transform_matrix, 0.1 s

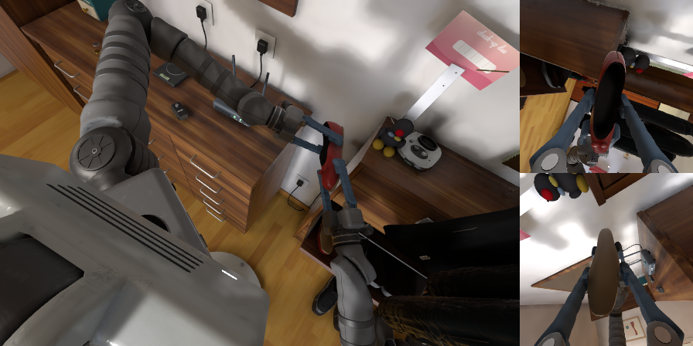R 474 79 1045, 46 89 5, -24 18 -95, 53. L 530 141 1036, 62 -75 -23, 24 -10 97, 45. Camera 107 -50 1621, 31 34 -89, 84 -54 9
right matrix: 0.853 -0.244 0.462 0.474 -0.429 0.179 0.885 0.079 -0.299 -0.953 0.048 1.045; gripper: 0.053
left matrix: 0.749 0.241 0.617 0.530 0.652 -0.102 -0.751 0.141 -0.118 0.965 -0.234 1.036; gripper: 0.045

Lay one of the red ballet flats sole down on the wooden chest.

right gripper: 0.083
left matrix: 0.749 0.246 0.615 0.530 0.651 -0.105 -0.751 0.141 -0.120 0.963 -0.239 1.036; gripper: 0.035
